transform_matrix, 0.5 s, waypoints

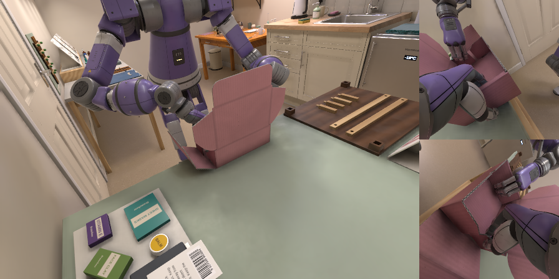R 469 -87 837, 50 -15 -86, -2 98 -18, 0, tips 15 38 123, 20 51 124, 3 50 124, -11 49 119. L 413 126 804, 0 -3 -100, -8 100 -3, 38, tips 15 -22 124, 21 -74 126, 4 -75 126, -13 -72 122. Base. Camera 1016 -284 1261, -78 29 -56, 43 89 -14
right matrix: -0.868 -0.024 0.496 0.469 -0.112 0.983 -0.148 -0.087 -0.484 -0.184 -0.856 0.837; gripper: 0.000; thumb: 0.015 0.038 0.123; index: 0.020 0.051 0.124; middle: 0.003 0.050 0.124; ring: -0.011 0.049 0.119
left matrix: -0.997 -0.081 0.004 0.413 -0.081 0.996 -0.025 0.126 -0.002 -0.025 -1.000 0.804; gripper: 0.038; thumb: 0.015 -0.022 0.124; index: 0.021 -0.074 0.126; middle: 0.004 -0.075 0.126; ring: -0.013 -0.072 0.122
base: 0.000 0.000 0.000

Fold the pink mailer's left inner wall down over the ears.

right matrix: -0.869 -0.023 0.494 0.469 -0.111 0.983 -0.149 -0.087 -0.482 -0.184 -0.856 0.836; thumb: 0.016 0.063 0.111; index: 0.020 0.035 0.116; middle: 0.005 0.041 0.120; ring: -0.011 0.047 0.119
left matrix: -0.997 -0.080 0.000 0.415 -0.080 0.997 -0.005 0.131 0.000 -0.005 -1.000 0.805; gripper: 0.031; thumb: 0.015 -0.030 0.125; index: 0.021 -0.075 0.126; middle: 0.004 -0.075 0.125; ring: -0.012 -0.071 0.122
